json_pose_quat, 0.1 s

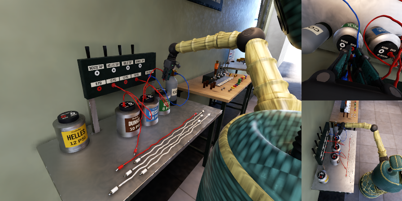R 882 -549 341, 28 5 -96, -10 99 2, 14. Base. Camera 81 315 638, 69 -61 -39, -66 -75 0
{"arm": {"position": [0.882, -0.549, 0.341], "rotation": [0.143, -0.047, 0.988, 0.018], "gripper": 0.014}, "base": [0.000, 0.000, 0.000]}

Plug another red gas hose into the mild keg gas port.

{"arm": {"position": [0.906, -0.547, 0.302], "rotation": [0.153, -0.048, 0.987, 0.019], "gripper": 0.000}, "base": [0.000, 0.000, -0.001]}
